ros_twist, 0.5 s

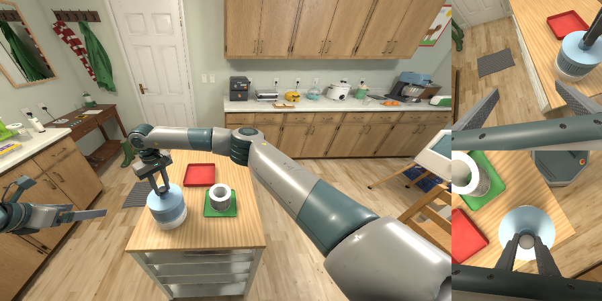R 627 137 195, 0 0 -100, -56 83 0, 35. L 571 389 220, 57 -24 -79, -38 -92 0, 128. Base. Camera 142 -18 703, 79 -20 -58, -25 -97 0

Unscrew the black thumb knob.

right_twist: {linear: {x: 0.000, y: 0.000, z: 0.000}, angular: {x: 0.00, y: 0.00, z: 0.49}}
right_gripper: {position: 0.025}
left_twist: {linear: {x: 0.000, y: 0.000, z: 0.000}, angular: {x: 0.00, y: 0.00, z: 0.00}}
left_gripper: {position: 0.128}
cmd_vel: {linear: {x: 0.000, y: 0.000}, angular: {z: 0.000}}
